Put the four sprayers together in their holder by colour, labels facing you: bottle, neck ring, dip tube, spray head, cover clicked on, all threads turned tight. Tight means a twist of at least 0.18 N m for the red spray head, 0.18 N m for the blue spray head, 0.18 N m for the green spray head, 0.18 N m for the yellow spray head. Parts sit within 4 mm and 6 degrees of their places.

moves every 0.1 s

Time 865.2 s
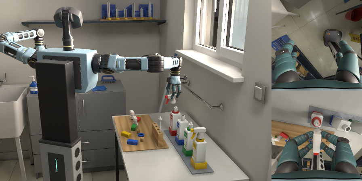C516 R560638701496600499542501409015t519486629i519517630m481515630r481484630e525574634 L327599770500600500595500470112t519566631i519434631m481434631r481566631e285554707

R519504509502480499500
R513505506501486499500
R507506503501491499500
R503506501
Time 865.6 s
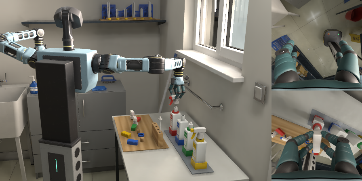C516 R565640703496600500556502417015t519486629i519517630m481515630r481484630e527576639 L327599770500600500595500470112t519566631i519434631m481434631r481566631e285554707

R500505499
R499504499
hold
R499501499t500525486i500459471
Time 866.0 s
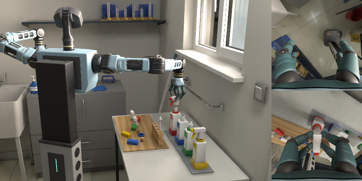C516 R565642703496600500557502418015t519486629i519517630m481515630r481484630e527576639 L327599770500600500595500470112t519566631i519434631m481434631r481566631e285554707

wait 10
R498500499
R498501498
R498503498
R499504498
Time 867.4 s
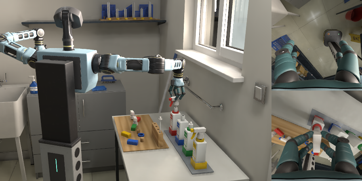C516 R565642703496600500557502418015t519486629i519517630m481515630r481484630e527576639 L327599770500600500595500470112t519566631i519434631m481434631r481566631e285554707

R499505499
R499505499
R499506499
R499506499
